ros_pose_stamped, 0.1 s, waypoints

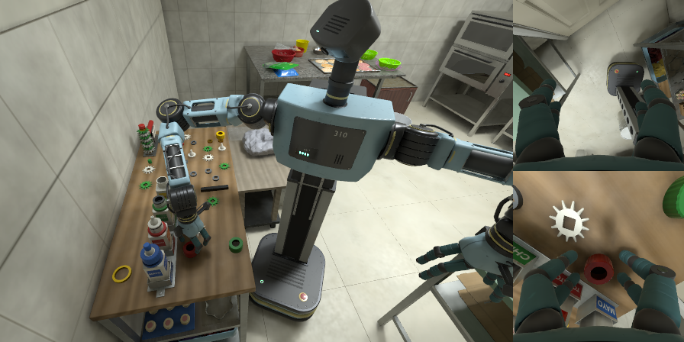R 366 -337 901, 0 0 -100, 28 96 0, 56, tips 19 -36 131, 19 36 131, -19 36 131, -19 -36 131. L 362 340 1140, 0 0 -100, 0 -100 0, 112, tips 19 66 131, 19 -66 131, -19 -66 131, -19 66 131. Base. Camera 724 -18 1628, -72 -22 -66, -33 94 5
right_pose: {position: {x: 0.3657, y: -0.3370, z: 0.9014}, orientation: {x: 0.140, y: 0.990, z: 0.001, w: 0.002}}
right_gripper: {position: 0.0559}
right_thumb: {thumb_x: 0.0188, thumb_y: -0.0362, thumb_z: 0.1307}
right_index: {index_x: 0.0186, index_y: 0.0359, index_z: 0.1306}
right_middle: {middle_x: -0.0186, middle_y: 0.0359, middle_z: 0.1307}
right_ring: {ring_x: -0.0186, ring_y: -0.0363, ring_z: 0.1308}
left_pose: {position: {x: 0.3617, y: 0.3405, z: 1.1399}, orientation: {x: -1.000, y: 0.000, z: 0.001, w: 0.000}}
left_gripper: {position: 0.1117}
left_thumb: {thumb_x: 0.0186, thumb_y: 0.0661, thumb_z: 0.1310}
left_index: {index_x: 0.0186, index_y: -0.0661, index_z: 0.1310}
left_middle: {middle_x: -0.0186, middle_y: -0.0661, middle_z: 0.1310}
left_ring: {ring_x: -0.0186, ring_y: 0.0661, ring_z: 0.1310}
base: {forward: 0.0000, left: 0.0000, turn_left: 0.000}

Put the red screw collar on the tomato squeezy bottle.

right_pose: {position: {x: 0.3659, y: -0.3369, z: 0.8882}, orientation: {x: 0.140, y: 0.990, z: 0.000, w: -0.001}}
right_gripper: {position: 0.0561}
right_thumb: {thumb_x: 0.0185, thumb_y: -0.0369, thumb_z: 0.1308}
right_index: {index_x: 0.0186, index_y: 0.0360, index_z: 0.1305}
right_middle: {middle_x: -0.0186, middle_y: 0.0358, middle_z: 0.1305}
right_ring: {ring_x: -0.0186, ring_y: -0.0364, ring_z: 0.1307}
left_pose: {position: {x: 0.3619, y: 0.3399, z: 1.1400}, orientation: {x: -1.000, y: 0.000, z: 0.000, w: 0.000}}
base: {forward: 0.0006, left: 0.0004, turn_left: 0.001}
